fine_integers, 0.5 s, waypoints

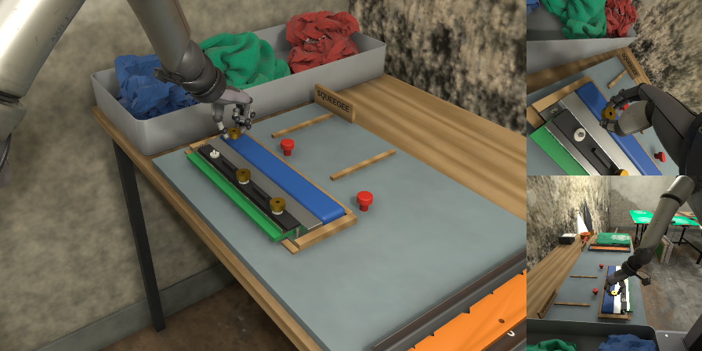R 513 15 82, 1 0 -100, 99 12 1, 19, tips 12 24 104, 20 55 105, 5 56 105, -8 36 47. Base. Camera 85 -756 582, 44 69 -57, 83 -55 -3
51283,1450,8206,20815,23425,152,1915,1229,2373,10420,1982,5494,10523,521,5601,10505,-850,3639,4669,0,0,0

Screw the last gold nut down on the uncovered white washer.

47107,1808,7497,17617,26018,68,435,1359,3762,10024,1882,4821,10325,504,4996,10302,-846,3577,4711,-12,4,4
